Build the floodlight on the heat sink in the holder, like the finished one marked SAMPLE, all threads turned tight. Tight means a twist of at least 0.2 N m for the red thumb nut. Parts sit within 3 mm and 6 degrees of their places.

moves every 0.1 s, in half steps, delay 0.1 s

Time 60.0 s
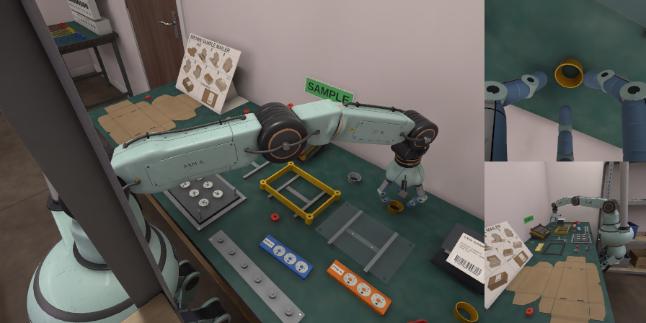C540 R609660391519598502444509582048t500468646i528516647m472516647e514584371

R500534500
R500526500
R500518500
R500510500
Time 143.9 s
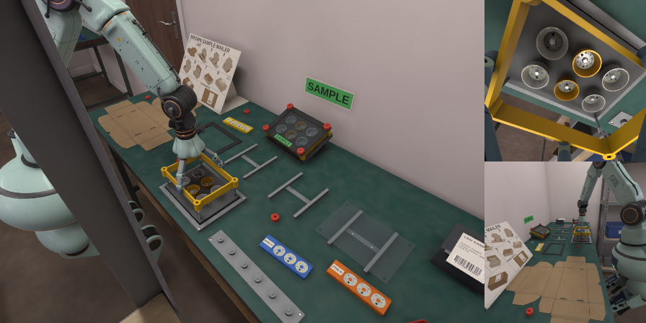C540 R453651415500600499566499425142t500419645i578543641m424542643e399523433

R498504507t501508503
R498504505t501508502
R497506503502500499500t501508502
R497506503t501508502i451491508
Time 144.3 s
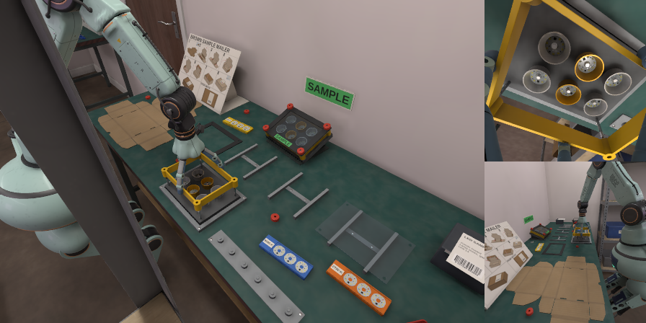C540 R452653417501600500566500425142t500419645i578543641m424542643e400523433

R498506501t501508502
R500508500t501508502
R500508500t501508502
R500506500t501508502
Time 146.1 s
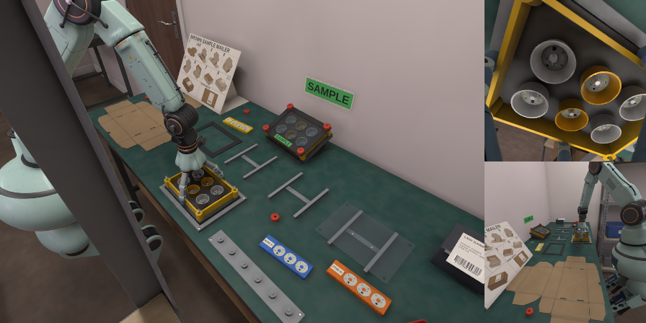C540 R452665417500600501566500425142t500419645i578543641m424542643e407530432

Rt500498499i501501499m499501499
Rt500497498i503503497m497503497
R498500501t500488493i506505495m494505495
Rt500487493i507507494m493507494
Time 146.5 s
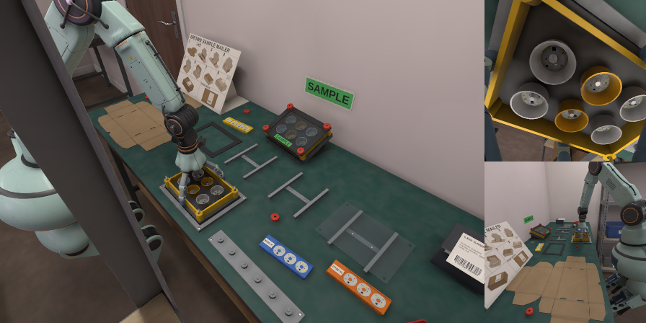C540 R452665417501600500566500425142t500417644i581544639m421543641e407530432

Ri507506495
Rt500495498i501502499m498502499
Ri497499502
Ri496498503
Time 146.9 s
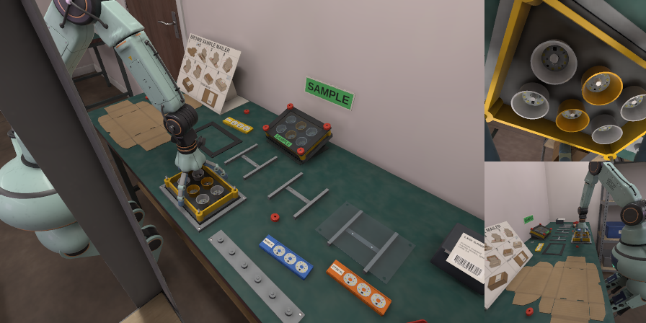C540 R452665417501600500566500424142t500404637i587550635m415549636e407530432

hold
hold
R500468500
R500438500
R499432498
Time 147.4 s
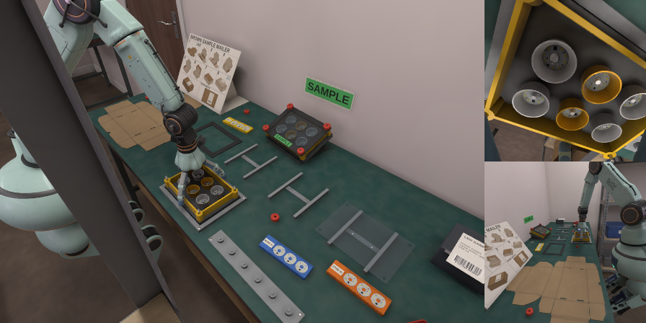C540 R452663417501600501566500424142t500403637i584548637m416548637e405528432

R500444500
R502468499
R500490500
R500500500
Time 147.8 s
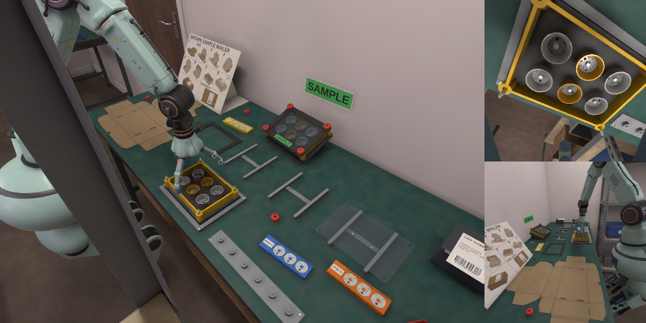C540 R452651417501600500566499425142t500403637i584548637m416548637e398522434

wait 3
Ri499500500m501500500
Rt500504503i496498503m504498503
Rt500509506i492495506m508496506
Rt500513508i489493508m511494508
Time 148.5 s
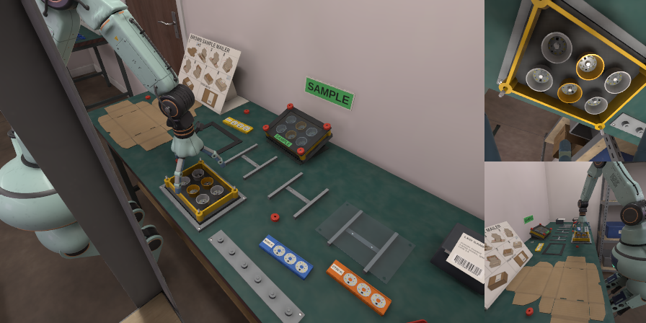C540 R452651417501600500566500424142t500405639i582548638m418547638e398522434

Rt500511506i490494507m510494507
Rt500507504i493496505m507496505
hold
hold
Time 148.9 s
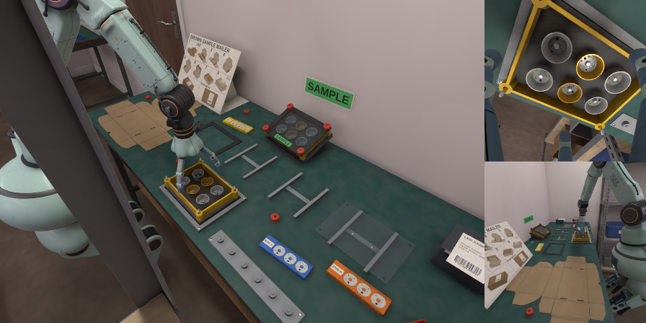C540 R452651417501600500566500424142t500417646i572541646m428541646e398522434

hold
R500486500t500512500i489494500m511494500
R500474500
R500480500i490495500
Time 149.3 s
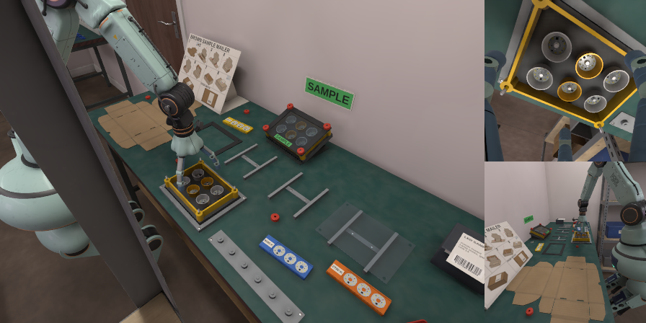C540 R452649417501600500566500424136t500424647i566538647m434538648e397521434

Rt500507499i491495499m509495499
Rt500506500i490494500m510494500
R500500500t500506500i490494500m510494500
Rt500506500i490494500m510494500
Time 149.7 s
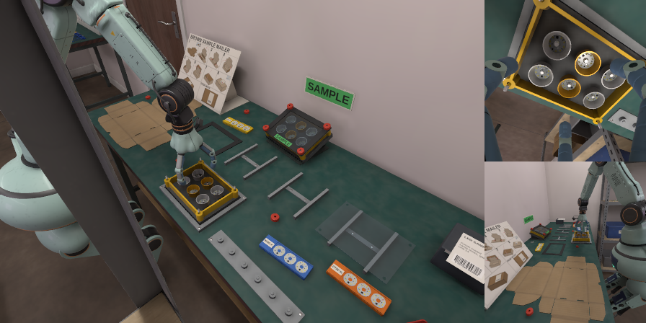C540 R452647417501600501566500424110t500434647i554531647m446531647e396520434

Rt500507500i490494500m510494500
Rt500508500i490494500m510494500
Rt500508500i496497500m504498500
Rt500509500i496498500m504498500 B500497500
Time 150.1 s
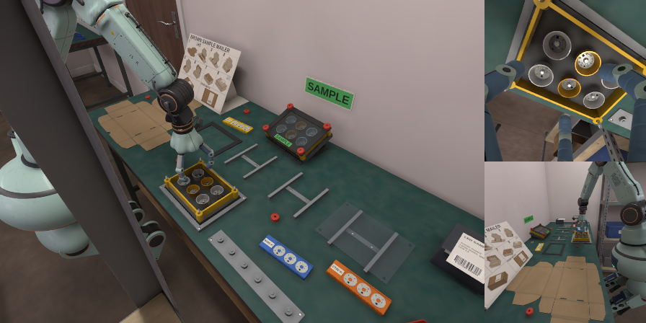C540 R452647417501600500566500424088t500443647i542524647m457525647e396520434

Rt500509500 B500494500
Rt500498500i497498500m503498500 B500490500
Rt500507499i486492497m515492497 B500487500
Rt500502500i498499500m502499500 B500484500
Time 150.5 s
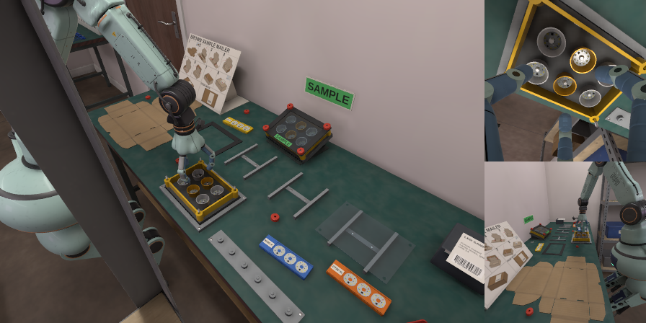C540 R454647414501600500566500424079t500449647i540523647m460523647e397520432

Rt500512499i490494498m510494498 B500481500
Rt500501500i507504501m493504501 B500477500
B500475500
B500472501
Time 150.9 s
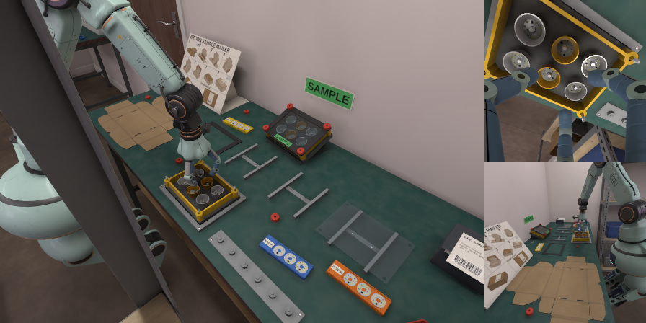C540 R460647408501600500566500424065t500456646i534520646m466520646e403520426

B500470501
B500468500
B500466500
B500464500
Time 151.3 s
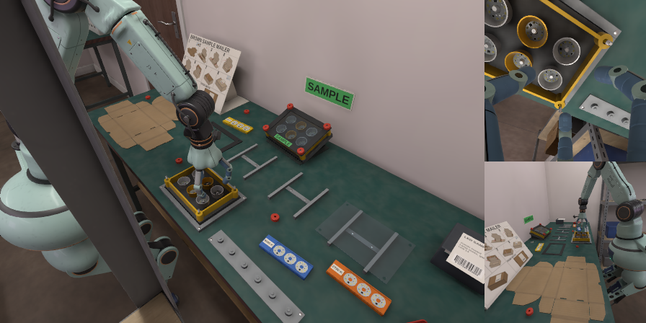C540 R469647398501600500566500425075t500454646i540523646m460523646e411520416

B500463500
B500463500
B500462501
B500461501
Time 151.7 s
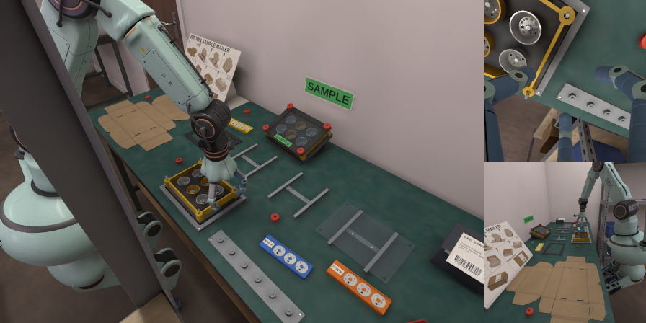C540 R481647384501600500566500425076t500454646i540523646m460523646e425520401

B500462500
B500462500
B500462500
B500464500
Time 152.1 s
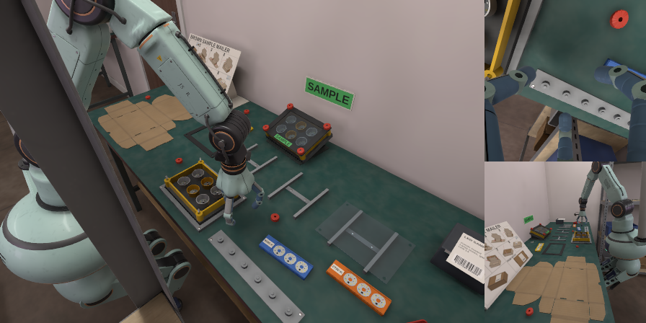C540 R491647373501600501566500425076t500454646i540523646m460523646e433520391

B500465500
B500467500
B500469500
B500470501
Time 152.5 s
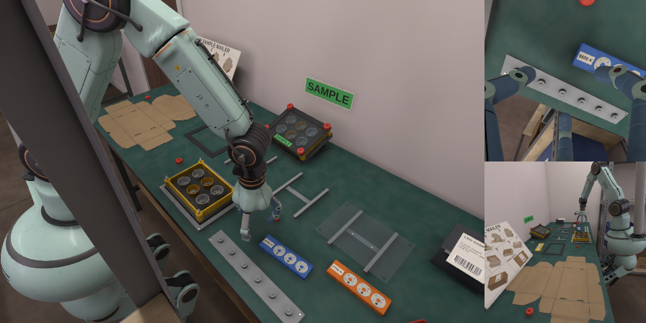C540 R501647361501600501566500425076t500454646i540523646m460523646e443520380

B500472501
B500476500
B500479500
B500482500
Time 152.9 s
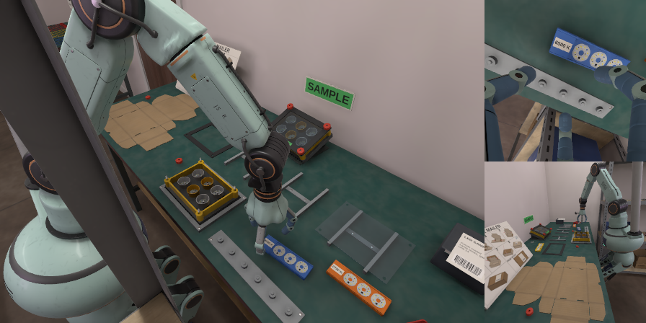C540 R509647352501600501566500425076t500454646i540523646m460523646e453520369

B500484500
B500488500
B500491500
B500495500
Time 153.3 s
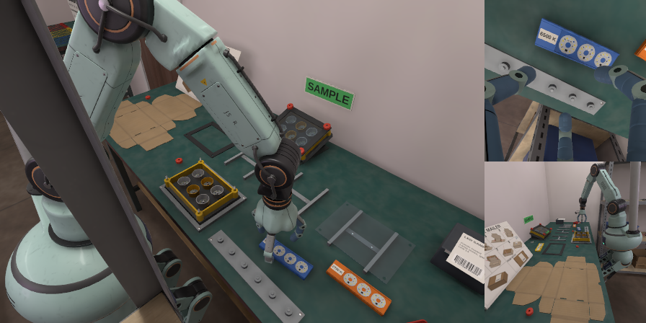C540 R513647348501600501566500425076t500454646i540523646m460523646e456520365

hold
hold
R501500502500496500500
R511502507502474499500
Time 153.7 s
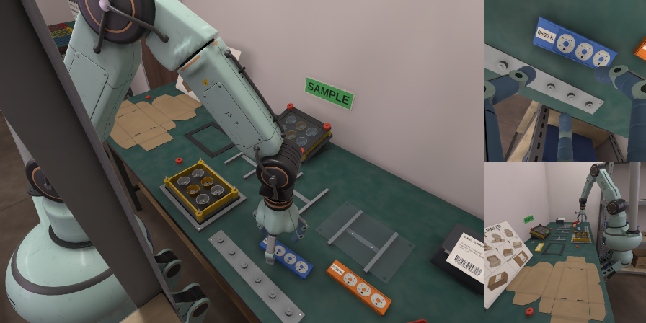C540 R513647347501600501566500425076t500454646i540523646m460523646e457520364

R522504513504450499500
R527506515504438499500
R527506515504436500500
R527506515504436500500
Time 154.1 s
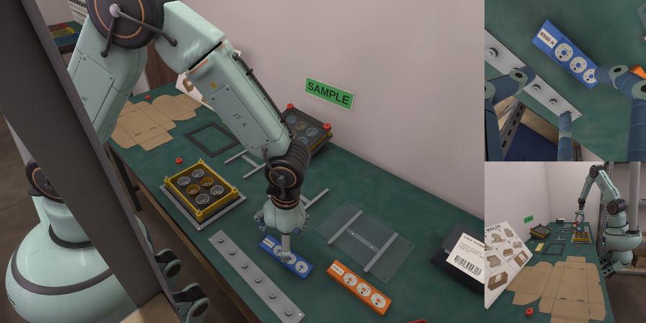C540 R518648350501600503589501455076t500454646i540523646m460523646e459522364

R525506516504436500500
R525506516504438500500
R528504517504438500500
R526506518503438503500
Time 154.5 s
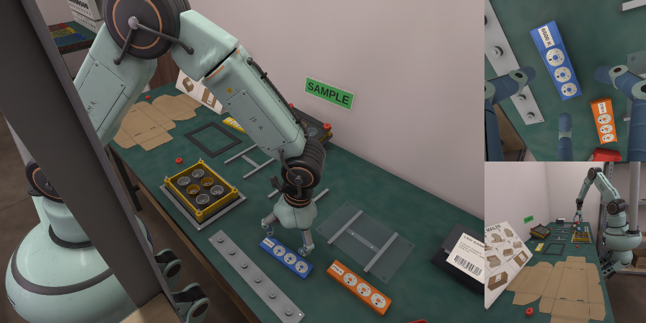C540 R523649354498600507600502502076t500454646i540523646m460523646e464526364

R528506517503438503500
R527506515503438503500
R525506516501438504500
R526506518501438504500
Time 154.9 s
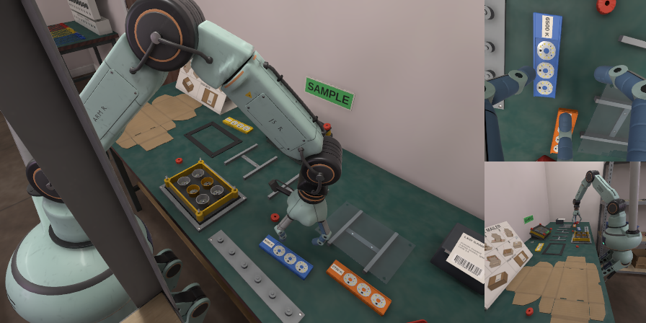C540 R529651357492599507588504548076t500454646i540523646m460523646e469531365

R528506517501438504500
R528504517500438504500
R526506518500436504500
R526506518500438504500
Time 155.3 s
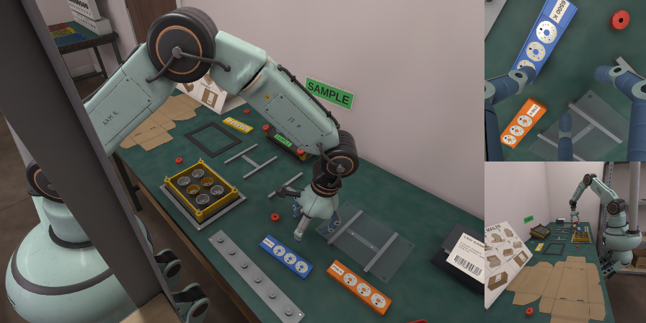C540 R535652361486599502555506583076t500454646i540523646m460523646e474537367

R526506518498438505500
R526506518498438505500
R526506518497438503500
R526506518497438503500
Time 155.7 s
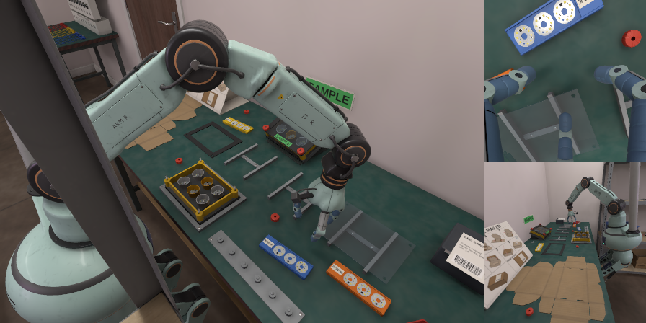C540 R541653365483598492504509600076t500454646i540523646m460523646e479544372

R526506518497438503500
R524506519495438504500
R524504519494438502500
R524506519494438502500
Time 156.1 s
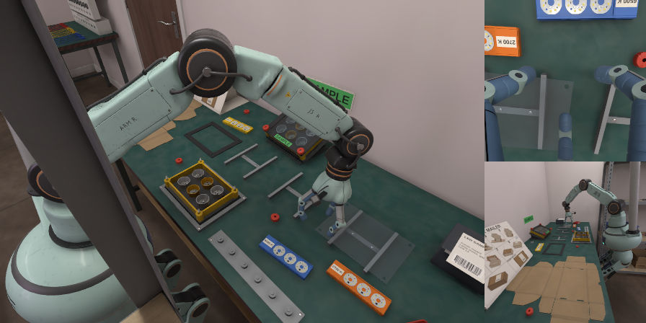C540 R546654368485597483463511592076t500454646i540523646m460523646e481547375

R526506518494438502500
R526506518494436500500
R525504516494438500500
R524504519494438500500
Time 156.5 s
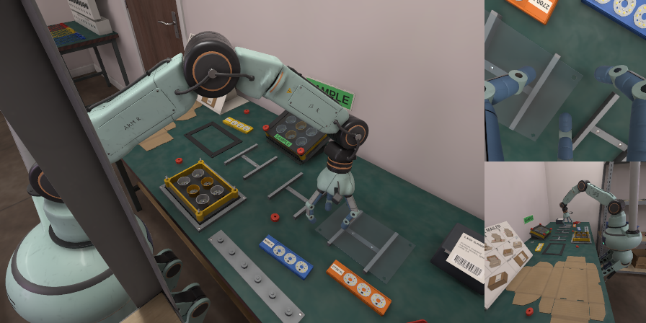C540 R552655372495596474424513564076t500454646i540523646m460523646e482550379

R524506519495438498500
R523506517495438498500
R523504515495436498500
R520504514495438498500
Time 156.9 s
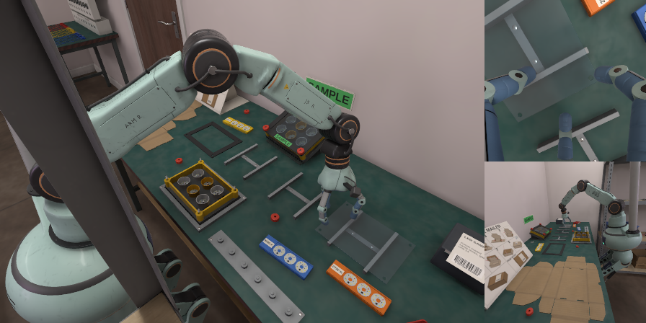C540 R558657376508595471403515522076t500454646i540523646m460523646e481550383

R518506515494440496500
R518514513496454495500
R514524510497468497500
R508518505498484501500
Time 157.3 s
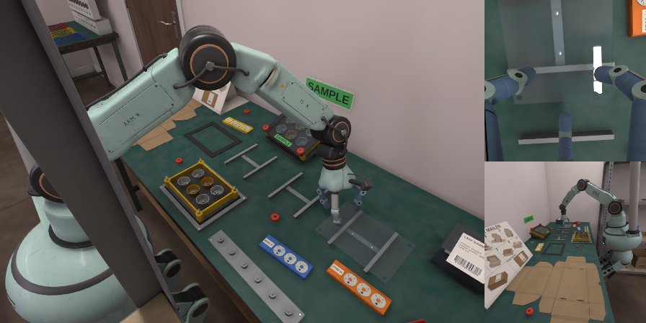C540 R563660379522594474404517480076t500454646i540523646m460523646e480549384

hold
R500500500
hold
hold
R500504500499500498500
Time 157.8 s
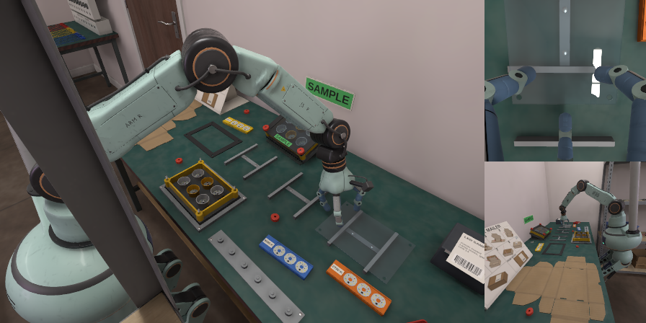C540 R563661379522594474404517478076t500454646i540523646m460523646e481550384

R500510500
R500512500499500498500
R502510499
R502510499497500499500
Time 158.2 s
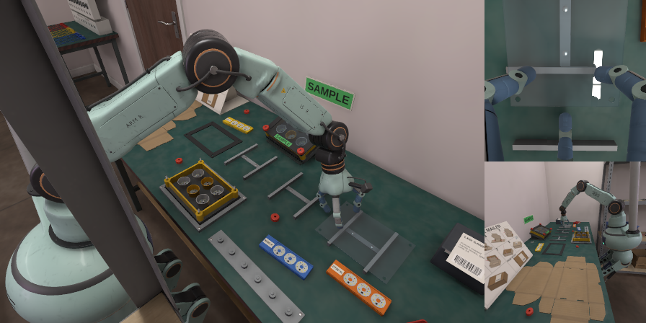C540 R563662379523594474404518478076t500454646i540523646m460523646e481550384

R500512500
R500512500499500498500
R500510500499498498500
R500508500
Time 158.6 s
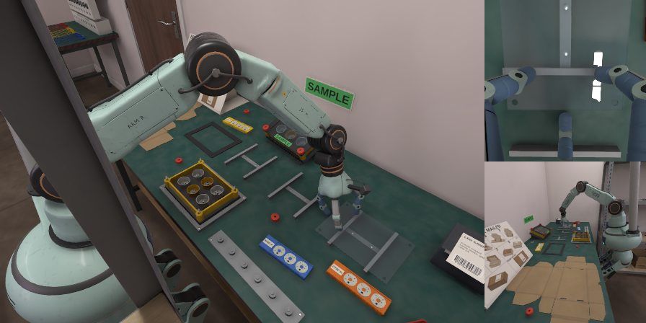C540 R563665379524593473404518477076t500454646i540523646m460523646e482552385

R500506500
R502506499
R502506499
R499506498
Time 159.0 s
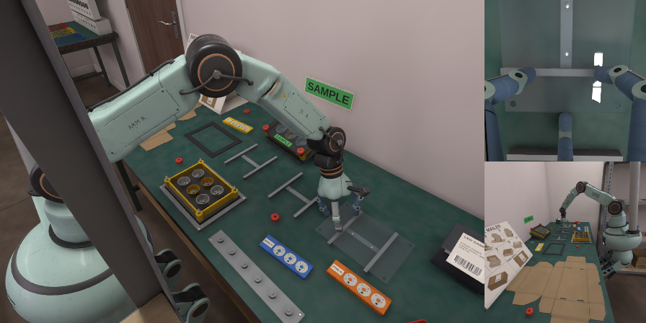C540 R564666379525593473405518476076t500454646i540523646m460523646e482553385

R497506499
R500500500
hold
hold
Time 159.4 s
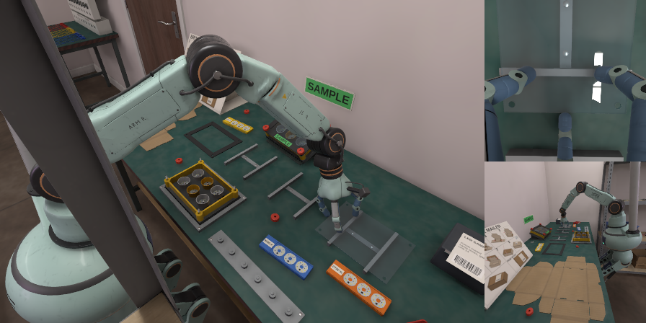C540 R564667379525593473405518477075t500454646i540523646m461523646e482553385

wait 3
R505500492497500499500
R511498485497502497500
R515498484497502497500
R515498484497500497500
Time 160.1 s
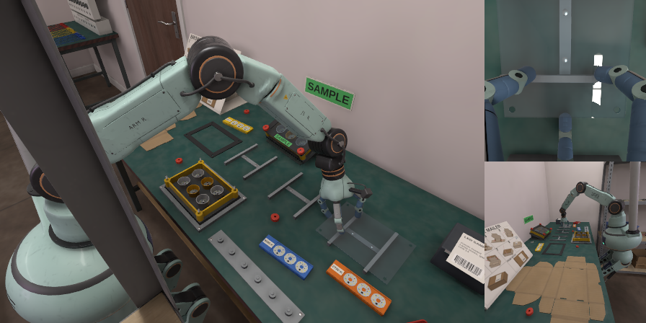C540 R566666376526592471405519477076t500454646i540523646m460523646e483554384

R515498484
R513498484497500497500
R507502491497500497500
R502504499496500495500
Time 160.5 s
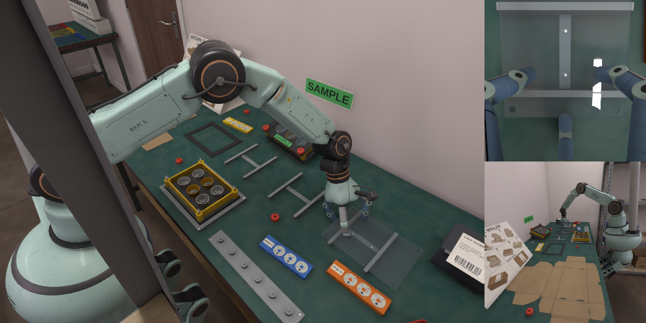C540 R568666373527591469405520477076t500454646i540523646m460523646e484555383

R498502501491500493500
R498498501485500489500m500499501
R497498503484500485500
R498498505481500484500
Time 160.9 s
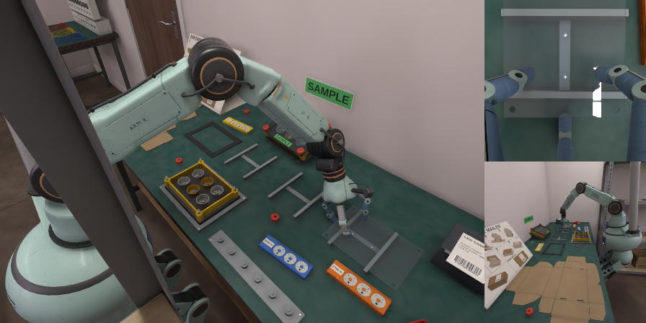C540 R568665374534586461407526475076t500454646i540523646m460523646e483554386

R498498505480500482500
R498498505480500482500
R495498504478500482500
R495498504478500482500
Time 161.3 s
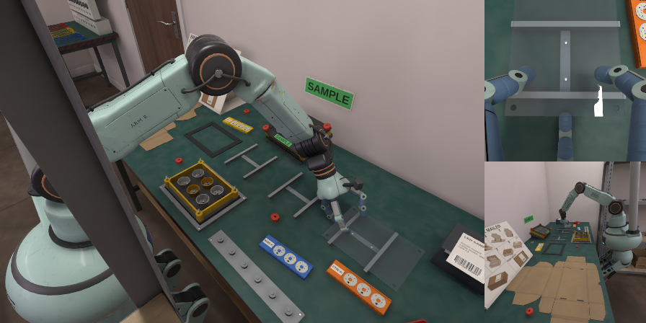C540 R567664374544574450411533470075t500454646i540523646m461522647e481555391

R496498506480500482500
R498498505480500482500
R496500506478500482500
R496500506481500484500
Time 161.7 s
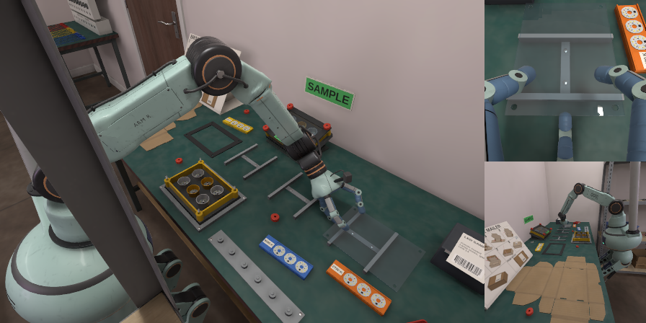C540 R567662375553560440415540465075t500454646i540523646m461522647e481558396

R497498503487500488500m499501500
R501498497m498501500
Rm498501500
Rm498501500
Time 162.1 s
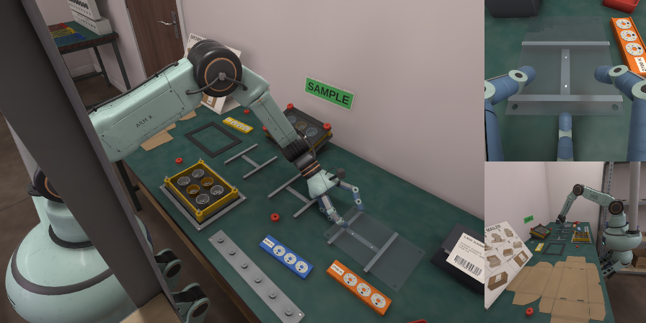C540 R566661376556554437417542463076t500454646i540523646m461523647e481559398

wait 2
R501502497
R505502496
R506502493
R507502491
R507502491
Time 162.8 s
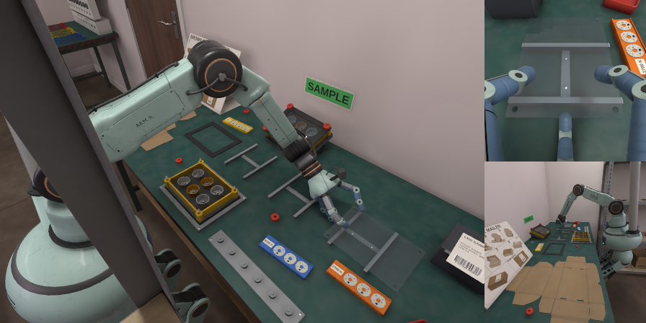C540 R567661375556554437417542463076t500454646i540523646m460523647e481559397

R507502491
R507502491
R507502491
R508502493
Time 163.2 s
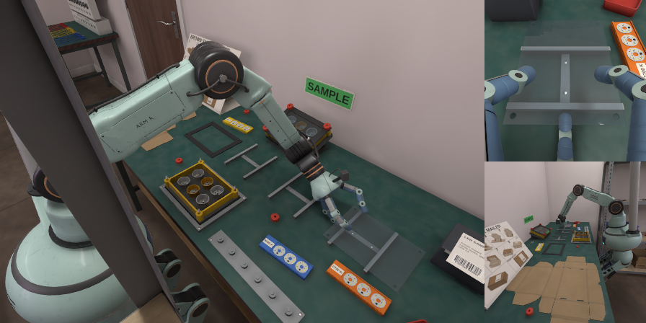C540 R568661373556554437417542463076t500454646i540523646m459523647e482560396

R508502493
R500500500500500500500m501500500
R498502501m501499500
hold
